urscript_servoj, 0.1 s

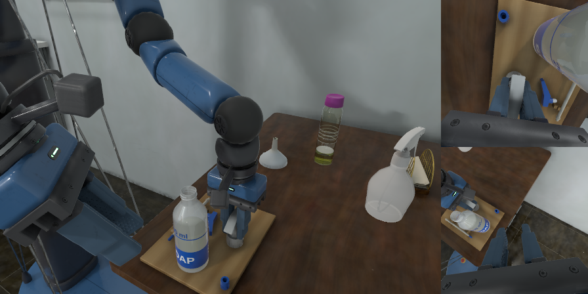R joints 15 3 111 28 -92 132, 528 -224 224, 44 37 -82, 64 -76 0, 27. L joints -24 27 53 0 -80 113, 541 12 47, 0 0 -100, -100 2 0, 21. Torso joints 745. Base. Camera 721 -364 444, -44 77 -47, 87 49 0
servoj([0.2541, 0.0585, 1.9400, 0.4888, -1.6125, 2.3059]) # right
rq_move(183) # right
servoj([-0.4165, 0.4719, 0.9202, 0.0013, -1.3920, 1.9665]) # left
rq_move(198) # left
set_torso([0.745])
set_base([0.000, 0.000, 0.0000])

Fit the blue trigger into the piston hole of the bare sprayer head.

servoj([-0.4166, 0.4721, 0.9180, 0.0018, -1.3901, 1.9666]) # left
rq_move(255) # left
